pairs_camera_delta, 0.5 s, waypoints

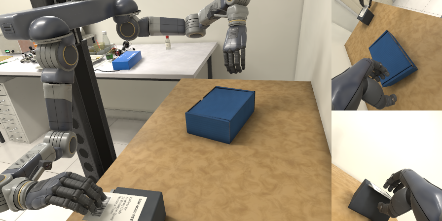R -149 200 543, 88 48 1, 41 -73 -54, 36, tips 15 21 125, 21 72 125, 4 72 126, -13 73 121, -27 75 109. L 255 -165 943, 34 76 55, 47 -64 60, 48, tips 15 -15 125, 21 -78 126, 4 -78 126, -12 -78 122, -27 -81 110. Base. Camera 1246, -12 -88 -46

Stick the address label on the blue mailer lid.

R: position x=+0 y=+0 z=+0 grip=-19 thumb thumb_x=+0 thumb_y=+10 thumb_z=+0 index index_x=+0 index_y=-9 index_z=+0 middle middle_x=+0 middle_y=-11 middle_z=+0 ring ring_x=+0 ring_y=-9 ring_z=+0 little little_x=+0 little_y=-8 little_z=+0 | L: position x=+0 y=+0 z=+0 thumb thumb_x=+0 thumb_y=+0 thumb_z=+0 index index_x=+0 index_y=+0 index_z=+0 middle middle_x=+0 middle_y=+0 middle_z=+0 ring ring_x=+0 ring_y=+0 ring_z=+0 little little_x=+0 little_y=+0 little_z=+0 | base forward=+0 left=+0 turn_left=+0.0
